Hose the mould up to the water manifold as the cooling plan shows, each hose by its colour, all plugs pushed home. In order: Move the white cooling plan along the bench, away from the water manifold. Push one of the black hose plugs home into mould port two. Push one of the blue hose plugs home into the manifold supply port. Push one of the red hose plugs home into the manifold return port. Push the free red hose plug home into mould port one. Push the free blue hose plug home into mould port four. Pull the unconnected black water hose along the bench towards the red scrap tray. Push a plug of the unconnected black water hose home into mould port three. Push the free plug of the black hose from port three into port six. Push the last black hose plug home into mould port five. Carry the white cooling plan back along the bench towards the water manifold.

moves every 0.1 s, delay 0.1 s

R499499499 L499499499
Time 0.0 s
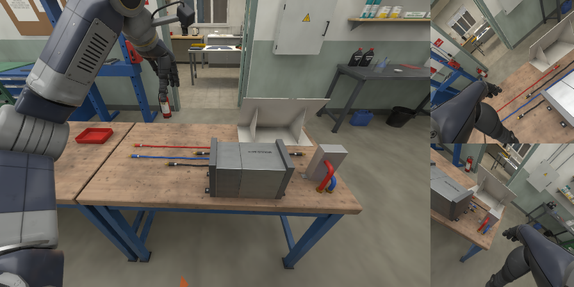C539 R623562296500600500508500600096t515488623i521606624m504606625r487607622l472604602e627566218 L468543364500600500492500400096t515512623i521394624m504394625r487393622l472396602e415544307 E505539

R499497499 L499498499
R499493499e500493501 L499493498e500494500
R498487499e500487500 L499487498e500487500
R498481498e500482501 L498481498e500482500
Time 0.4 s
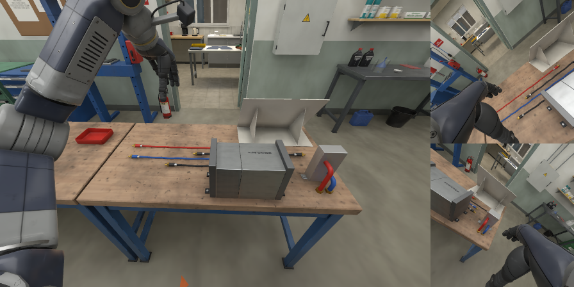C539 R623561296500600500508500600096t515488623i521606624m504606625r487607622l472604602e627567218 L468542363500600500492500400096t515512623i521394624m504394625r487393622l472396602e416544307 E505539

R499476498e501478502 L498476499e502479500
R499475499e501477503 L499476499e503478501
R499477499e501478502 L499478499e502479501
R499478499e500479501 L499479499e500480500
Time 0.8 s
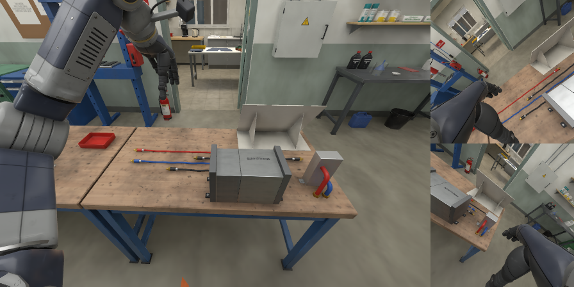C539 R623560296500600500508500600096t515488623i521606624m504606625r487607622l472604602e627566218 L468541364500600500492500400096t515512623i521394624m504394625r487393622l472396602e416544307 E505539

R499480499e500481500 L499480499e500481500
R499480499e500481501 L498480498e500481500
R499481499e500481501 L498481498e500482500
R499481499e500482501 L499482499e500482500
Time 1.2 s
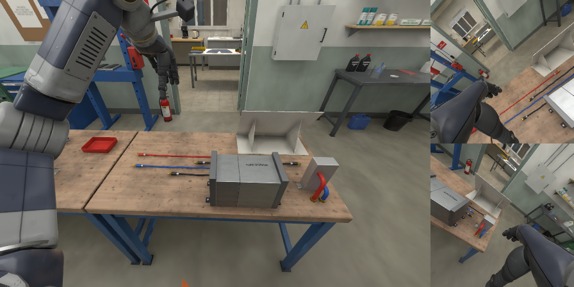C539 R623560296500600500508500600096t515488623i521606624m504606625r487607622l472604602e627566218 L468541363500600500492500400096t515512623i521394624m504394625r487393622l472396602e416543307 E505539

R499481499e500482501 L499481499e500482500
R499480499e500481501 L499480499e500481501
R498479499e500479501 L499479499e500480501
R498478498e500478501 L499478498e500479500
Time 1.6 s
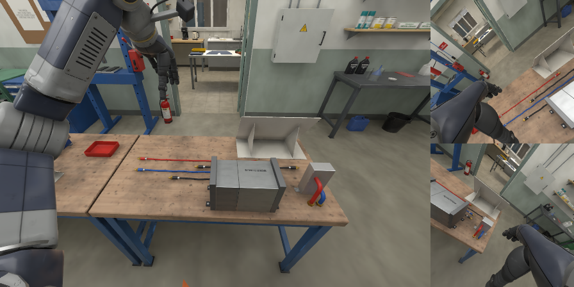C539 R623560296500600500508500600096t515488623i521606624m504606625r487607622l472604602e627566218 L468541364500600500492500400096t515512623i521394624m504394625r487393622l472396602e416544307 E505539

R499478498e500479501 L498478498e500479500
R499478498e500479501 L498479499e500480500
R499482499e500481500 L498482499e499482500
R498487499e500486499 L499488499e498487501
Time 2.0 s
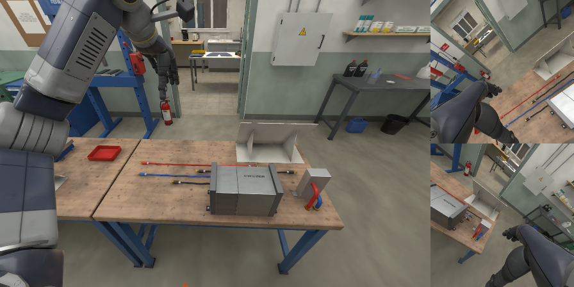C539 R623560296500600500508500600096t515488623i521606624m504606625r487607622l472604602e627566218 L468541364500600500492500400096t515512623i521394624m504394625r487393622l472396602e416544307 E505539

L499494499e499494501
R499498499 Le500499500
hold
hold
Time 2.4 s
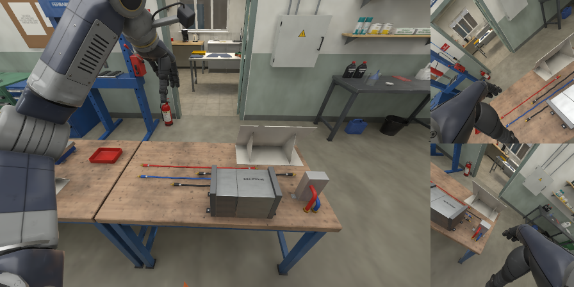C539 R623562296500600500508500600096t515488623i521606624m504606625r487607622l472604602e627567218 L468543364500600500492500400096t515512623i521394624m504394625r487393622l472396602e416544307 E505539

hold
hold
Le504506504
Le511512509
Le515516511
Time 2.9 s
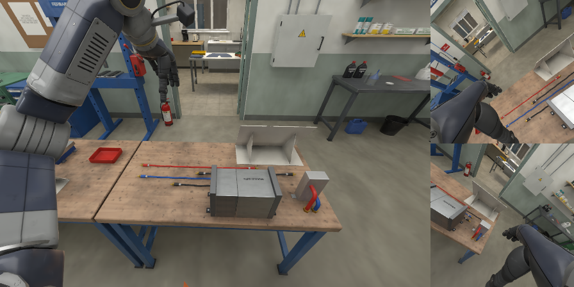C539 R623562296500600500508500600096t515488623i521606624m504606625r487607622l472604602e627567218 L468543364500600500492500400096t515512623i521394624m504394625r487393622l472396602e416545308 E505539

Le512514508
hold
hold
hold
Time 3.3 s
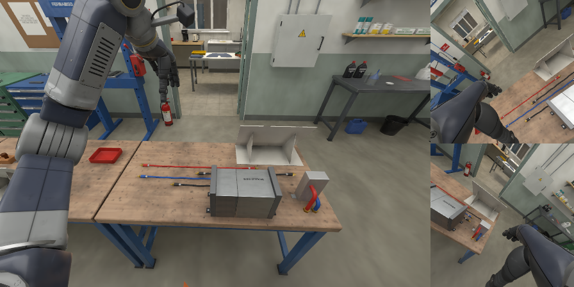C539 R623562296500600500508500600096t515488623i521606624m504606625r487607622l472604602e627567218 L468543364500600500492500400096t515512623i521394624m504394625r487393622l472396602e421550311 E505539

hold
B500498501
B500495502
B500492504
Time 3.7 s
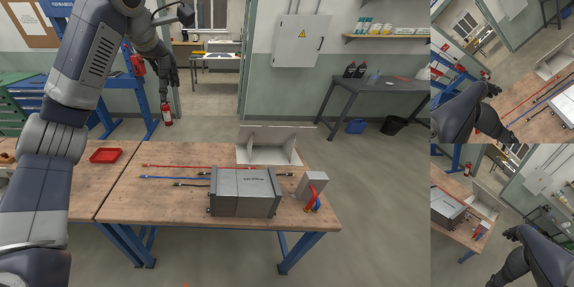C539 R623562296500600500508500600096t515488623i521606624m504606625r487607622l472604602e627567218 L468543364500600500492500400096t515512623i521394624m504394625r487393622l472396602e421550311 E505539

B500489506
L501499498 B500486507
B500483508
B501481510
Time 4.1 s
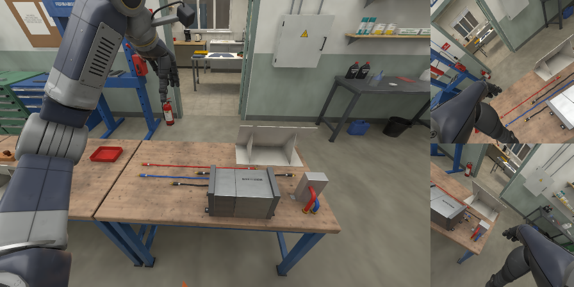C539 R623562296500600500508500600096t515488623i521606624m504606625r487607622l472604602e628567218 L468543364500600500492500400096t515512623i521394624m504394625r487393622l472396602e422550311 E505539

B501478512
B500475513
B500472514
B501469515
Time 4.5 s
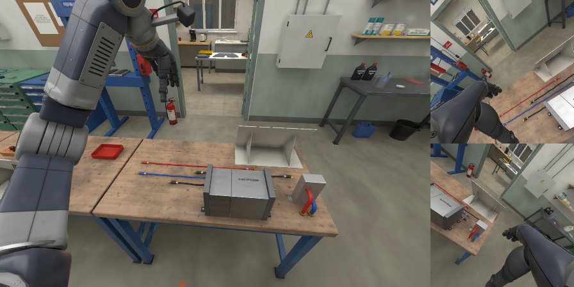C539 R623562296500600500508500600096t515488623i521606624m504606625r487607622l472604602e627567218 L468543363500600500492500400096t515512623i521394624m504394625r487393622l472396602e421549311 E505539

B501467517
B501464519
B501462520
B501459520
